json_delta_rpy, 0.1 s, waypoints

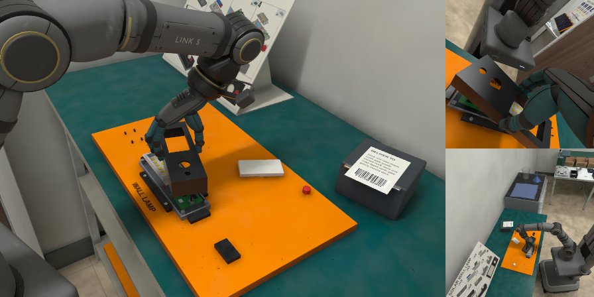R 411 -95 99, 0 0 -100, -79 61 0, 53, tips 12 4 104, 18 69 105, 3 69 105. Camera 11 -481 499, 66 48 -58, 60 -80 3

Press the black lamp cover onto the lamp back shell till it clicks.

{"arm": {"position": {"x": -6.4, "y": 8.6, "z": -9.6}, "rotation": {"roll": 0.1, "pitch": 0.4, "yaw": 17.0}, "grip": 0.48, "thumb": {"thumb_x": 1.4, "thumb_y": 18.5, "thumb_z": -1.2}, "index": {"index_x": -0.7, "index_y": -13.0, "index_z": -2.0}, "middle": {"middle_x": 0.3, "middle_y": -6.8, "middle_z": -1.1}}}
